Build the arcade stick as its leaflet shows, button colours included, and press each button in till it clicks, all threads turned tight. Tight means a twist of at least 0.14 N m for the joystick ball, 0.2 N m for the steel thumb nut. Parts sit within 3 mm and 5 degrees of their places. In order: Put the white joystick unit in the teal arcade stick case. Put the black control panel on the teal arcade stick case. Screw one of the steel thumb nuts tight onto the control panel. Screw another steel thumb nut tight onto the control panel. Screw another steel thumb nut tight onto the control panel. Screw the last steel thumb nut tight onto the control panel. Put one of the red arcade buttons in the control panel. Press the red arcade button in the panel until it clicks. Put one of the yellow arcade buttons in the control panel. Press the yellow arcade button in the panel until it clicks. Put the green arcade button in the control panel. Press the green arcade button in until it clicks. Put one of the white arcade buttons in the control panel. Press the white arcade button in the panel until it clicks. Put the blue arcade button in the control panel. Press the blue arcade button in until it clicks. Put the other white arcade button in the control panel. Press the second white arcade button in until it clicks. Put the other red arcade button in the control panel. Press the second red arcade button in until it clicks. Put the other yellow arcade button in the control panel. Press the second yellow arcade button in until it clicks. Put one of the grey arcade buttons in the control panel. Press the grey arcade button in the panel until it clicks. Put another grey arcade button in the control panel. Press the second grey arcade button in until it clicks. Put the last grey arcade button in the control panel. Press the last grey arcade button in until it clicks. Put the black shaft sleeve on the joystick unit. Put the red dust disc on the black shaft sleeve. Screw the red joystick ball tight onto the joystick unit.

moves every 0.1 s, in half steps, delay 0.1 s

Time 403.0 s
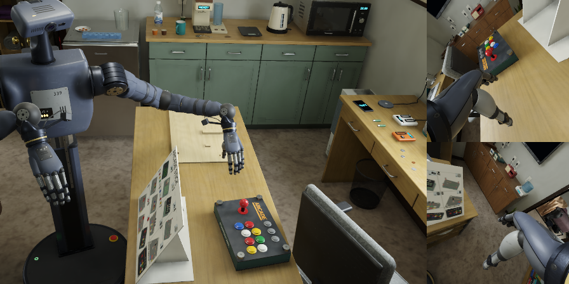C534 R395694469500600500564500423096t515488623i521606624m504606625r487607622l472604602e305669464 L527751591501600500470500595096t515510624i521398625m504394625r488396621l472397603e451712647

R498500500 L494446536
L495462524
L497480512
hold
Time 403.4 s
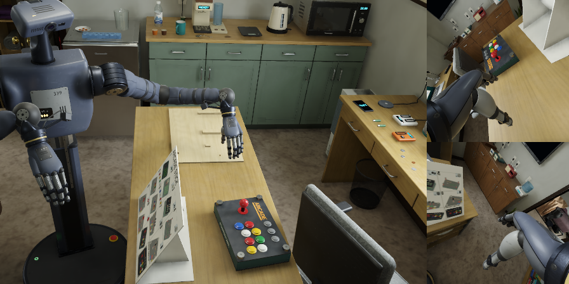C534 R395694469500600500564500423096t515488623i521606624m504606625r487607622l472604602e305669464 L525739599501600500470500595096t516510624i521398625m504396625r488396621l472397603e450709651

hold
hold
hold
hold
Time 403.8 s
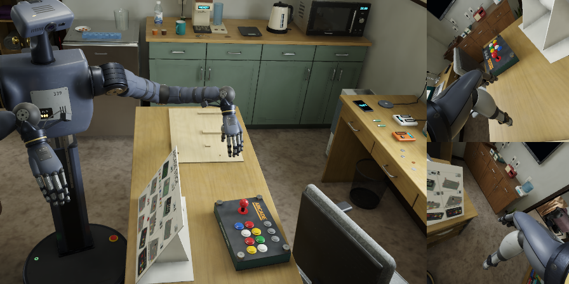C534 R395694469500600500564500423096t515488623i521606624m504606625r487607622l472604602e305669464 L525739600500600500470500595096t516510624i521398625m504396625r488396621l472397603e450708651

L500500500
hold
hold
hold
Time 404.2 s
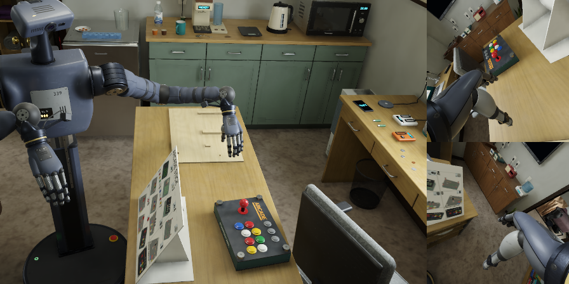C534 R395694469500600500564500423096t515488623i521606624m504606625r487607622l472604602e305669464 L525739600500600500470500595096t516510624i521398625m504396625r488396621l472397603e450708651

done
